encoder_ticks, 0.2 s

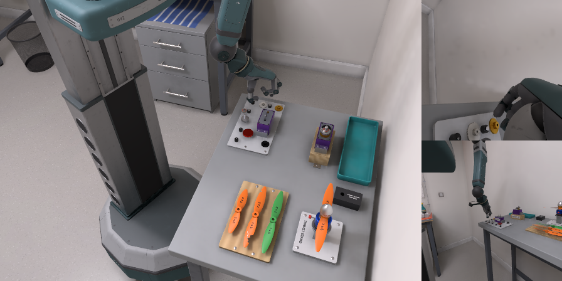R joints -45 75 120 -55 -22, 342 286 32, 22 -10 -97, 46 89 2, 21, tips 16 22 106, 17 74 107, 6 44 74. Torso joints 905. Base. Camera 869 -433 844, -49 45 -75, 72 69 -6
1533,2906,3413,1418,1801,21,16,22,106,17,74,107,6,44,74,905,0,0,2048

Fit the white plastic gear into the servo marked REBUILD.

1534,2914,3408,1412,1801,18,17,23,107,16,70,108,6,43,74,905,0,0,2048
